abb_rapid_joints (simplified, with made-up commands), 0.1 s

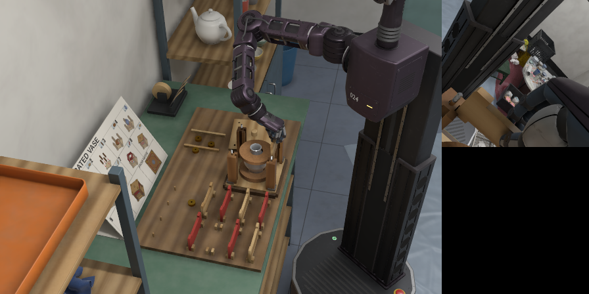R joints 86 74 -117 120 118 -63 -102, 277 -215 204, -1 7 -100, -64 76 6, 3, tips 13 32 105, 19 48 105, 5 48 105, -9 36 47, -18 35 43. Torso joints 824. Base. Camera 1246 858 1468, -42 -61 -67, -80 60 -4
MoveAbsJ [86.4,73.9,-116.5,119.8,118.3,-63.1,-101.5], v10, fine, tool0;
g_MoveTo 3.4;
Set_thumb [12.6,31.9,105.3];
Set_index [19.4,48.3,105.2];
Set_middle [5.4,47.6,105.4];
Set_ring [-8.8,36.0,47.3];
Set_little [-18.2,34.7,43.1];
Set_torso [823.7];
Set_base [0.0,0.0,0.0];

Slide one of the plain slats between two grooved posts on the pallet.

MoveAbsJ [86.7,74.5,-116.7,121.8,115.6,-62.1,-99.5], v80, fine, tool0;
g_MoveTo 0.0;
Set_thumb [12.8,45.2,100.9];
Set_index [19.2,42.3,102.9];
Set_middle [4.5,41.0,102.6];
Set_ring [-9.1,35.5,46.9];
Set_little [-17.6,33.9,43.7];
